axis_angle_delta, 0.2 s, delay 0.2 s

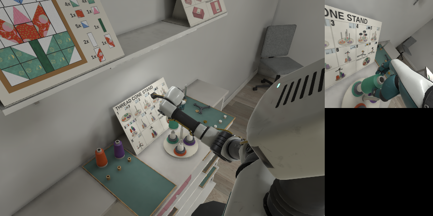R 461 -596 203, 0 0 -100, 28 -96 0, 37, tips 14 20 124, 24 72 125, 6 73 125, -10 43 56, -22 42 51. Base. Camera 77 228 941, 38 -70 -61, -87 -49 1

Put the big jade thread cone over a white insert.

position: 0.0 0.0 -3.3; gripper: 2.2; thumb: 0.2 1.4 -0.3; index: -0.1 -0.7 -0.2; middle: 0.0 -0.6 -0.2; ring: 0.0 0.0 0.0; little: 0.1 0.0 0.0
base: 0.0 0.0 0.0
